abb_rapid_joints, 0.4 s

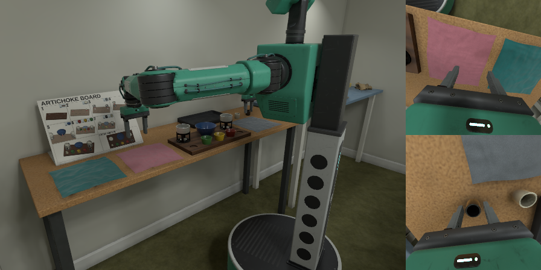R joints 70 81 -91 101 82 -71 38, 477 -535 33, -1 0 -100, 28 96 -1, 48. L joints 88 68 -95 101 88 -83 18, 561 427 140, 0 0 -100, 27 96 0, 68. Torso joints 636. Base. Camera -270 1142 523, 53 -77 -35, -83 -56 -1
T_ROB_R: MoveAbsJ [70.0,81.2,-91.2,101.4,82.5,-70.6,37.7], vmax, fine, tool0;
T_ROB_R: g_MoveTo 48.0;
T_ROB_L: MoveAbsJ [88.3,67.8,-95.2,101.0,88.0,-83.3,17.9], vmax, fine, tool0;
T_ROB_L: g_MoveTo 68.3;
Set_torso [635.6];
Set_base [0.0,0.0,0.0];

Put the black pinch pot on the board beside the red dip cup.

T_ROB_R: MoveAbsJ [70.1,81.1,-91.2,101.2,82.6,-70.7,37.6], vmax, fine, tool0;
T_ROB_R: g_MoveTo 45.2;
Set_base [-0.1,0.0,0.0];
